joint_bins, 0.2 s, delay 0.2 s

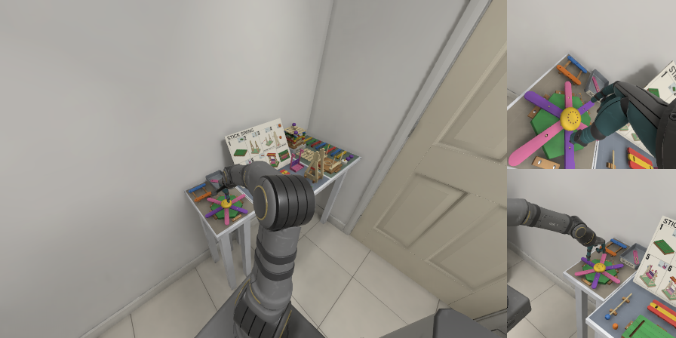R joints 82 16 54 115 -12 19 -4, 461 -212 888, 0 0 -100, 95 -32 0, 46, tips 13 -1 105, 13 79 105, 5 37 63. Torso joints 454. Base. Camera -2 95 1440, 54 -58 -60, -73 -68 0

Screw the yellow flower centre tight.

128 128 128 128 128 128 128 143 128 128 128 128 128 128 128 128 128 128 128 128 128
